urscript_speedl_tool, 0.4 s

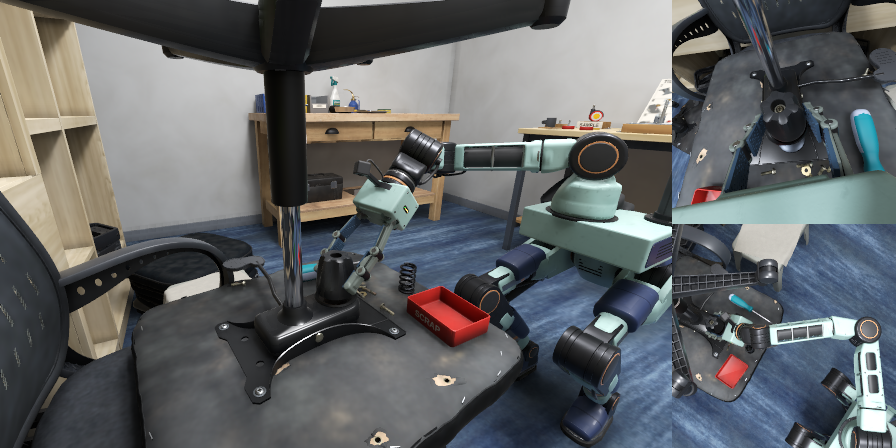R 6 261 494, -56 68 -47, -65 -1 76, 66. Base. Camera 886, 0 33 94, 100 0 0

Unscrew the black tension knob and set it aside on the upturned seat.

speedl(in_tool([0.003, 0.008, 0.001, 0.87, 0.01, -0.81]), a=5)
rq_move(150)
set_base([0.000, 0.000, 0.000])
